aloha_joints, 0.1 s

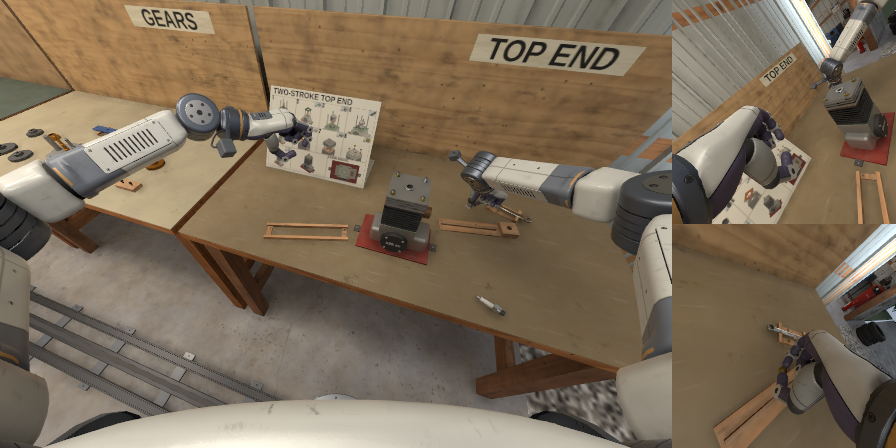R joints 86 41 -116 62 59 -66 103, 673 -453 62, 1 -2 -100, 42 -91 2, 2, tips 18 34 106, 18 58 108, 6 44 64, -10 42 58, -22 41 52. L joints 81 46 -79 89 121 -34 -41, 639 84 292, 22 -45 -87, -39 77 -50, 10, tips 18 -29 106, 18 -65 108, 6 -44 74, -10 -40 66, -21 -39 59. Torso joints 767. Base. Head 0 50. Camera 127 0 633, 64 0 -77, 0 -100 0
[1.408, 0.806, -1.386, 1.548, 2.109, -0.595, -0.718, 0.11, 0.018, -0.029, 0.106, 0.018, -0.065, 0.108, 0.006, -0.044, 0.074, -0.010, -0.040, 0.066, -0.021, -0.039, 0.059, 1.493, 0.718, -2.030, 1.084, 1.026, -1.143, 1.803, 0.02, 0.018, 0.034, 0.106, 0.018, 0.058, 0.108, 0.006, 0.044, 0.064, -0.010, 0.042, 0.058, -0.022, 0.041, 0.052, 0.767, 0.000, 0.000, 0.000, -0.001, 0.879]

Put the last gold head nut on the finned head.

[1.409, 0.806, -1.387, 1.548, 2.108, -0.594, -0.717, 0.11, 0.018, -0.029, 0.106, 0.018, -0.065, 0.108, 0.006, -0.044, 0.074, -0.010, -0.040, 0.066, -0.021, -0.039, 0.059, 1.571, 0.840, -2.025, 1.276, 0.969, -1.040, 1.609, 0.00, 0.018, 0.036, 0.105, 0.019, 0.054, 0.106, 0.006, 0.044, 0.064, -0.011, 0.042, 0.057, -0.021, 0.040, 0.053, 0.767, 0.000, 0.000, 0.000, -0.002, 0.879]
